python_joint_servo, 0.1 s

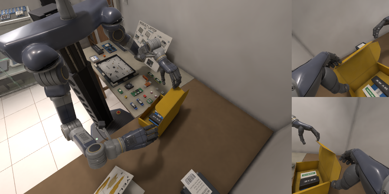R joints 51 27 -36 92 86 -78 -35, 501 -151 210, 10 70 -71, 69 46 55, 68, tips 15 5 125, 21 88 126, 4 88 125, -13 88 122, -27 90 109. L joints 62 39 -66 124 42 -68 14, 485 132 249, 34 -29 -90, -85 31 -42, 69, tips 14 -4 124, 22 -89 126, 4 -88 126, -13 -88 122, -27 -89 109. Torso joints 602. Base. Camera 648 -389 805, -32 53 -78, 87 50 -2
right.servo_j([0.886, 0.473, -0.626, 1.614, 1.508, -1.362, -0.603])
right.gripper.move(0.068)
right.move_thumb(0.015, 0.005, 0.125)
right.move_index(0.021, 0.088, 0.126)
right.move_middle(0.004, 0.088, 0.125)
right.move_ring(-0.013, 0.088, 0.122)
right.move_little(-0.027, 0.090, 0.109)
left.servo_j([1.082, 0.674, -1.159, 2.160, 0.735, -1.183, 0.247])
left.gripper.move(0.069)
left.move_thumb(0.014, -0.004, 0.124)
left.move_index(0.022, -0.089, 0.126)
left.move_middle(0.004, -0.088, 0.126)
left.move_ring(-0.013, -0.088, 0.122)
left.move_little(-0.027, -0.089, 0.109)
torso.move(0.602)
base.move(0.000, 0.000, 0.000)

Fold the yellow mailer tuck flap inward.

right.servo_j([0.861, 0.500, -0.620, 1.562, 1.519, -1.343, -0.625])
right.move_index(0.021, 0.089, 0.126)
right.move_middle(0.004, 0.089, 0.125)
right.move_ring(-0.013, 0.089, 0.122)
right.move_little(-0.028, 0.091, 0.109)
left.servo_j([1.171, 0.703, -1.123, 2.006, 1.098, -1.103, -0.037])
left.move_thumb(0.015, -0.005, 0.124)
left.move_index(0.021, -0.089, 0.126)
left.move_ring(-0.013, -0.088, 0.121)
